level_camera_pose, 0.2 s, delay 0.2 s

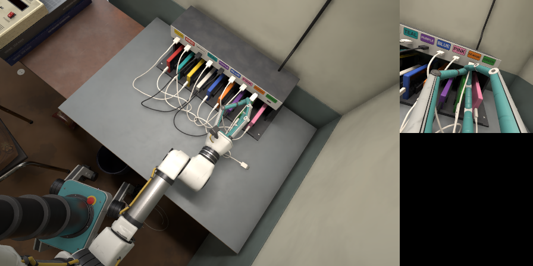R 213 714 341, 57 -1 82, 80 19 -56, 0, tips 0 -2 198, 7 -5 199, 3 6 198. Base. Camera 841, 8 95 31, 100 -8 0
R553679335557499582580519444000t500500500i500500500m500500500 B500500500

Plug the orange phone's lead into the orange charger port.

R553678335556506583580522444015t500511496i478497491m511485493
